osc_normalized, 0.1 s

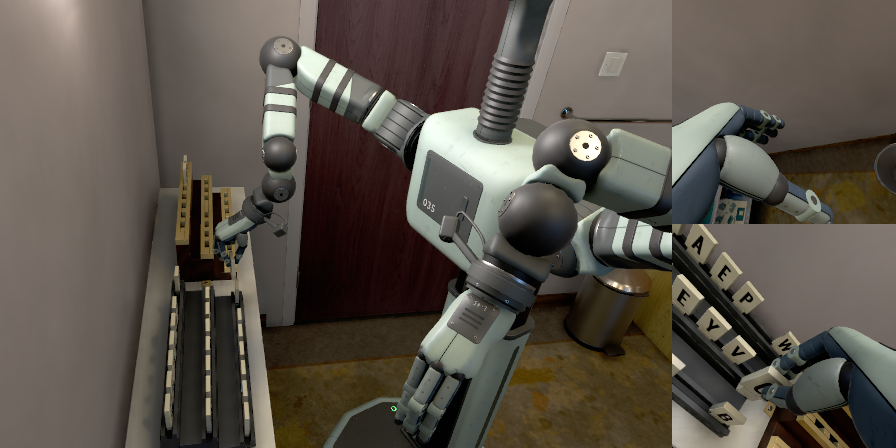R 432 -282 151, 0 -1 -100, 94 -35 0, 3, tips 12 31 105, 21 45 106, 6 47 105, -8 34 52. L 461 343 433, 0 0 -100, -96 -29 0, 81, tips 13 10 103, 18 -89 104, 3 -89 105, -11 -90 102. Base. Camera 767 573 862, -48 -68 -55, -85 52 10

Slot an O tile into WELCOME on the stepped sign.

[-0.004, -0.137, 0.036, 0.004, 0.005, -0.007, 1.00, 0.000, 0.000, 0.000, 0.000, 0.000, 0.000, 0.000, 0.000, 0.000, 0.000, 0.000, 0.000, -0.002, -0.002, 0.001, 0.000, 0.000, 0.000, -1.00, 0.000, 0.000, 0.000, 0.000, 0.000, 0.000, 0.000, 0.000, 0.000, 0.000, 0.000, 0.000, 0.000, 0.000, 0.000]
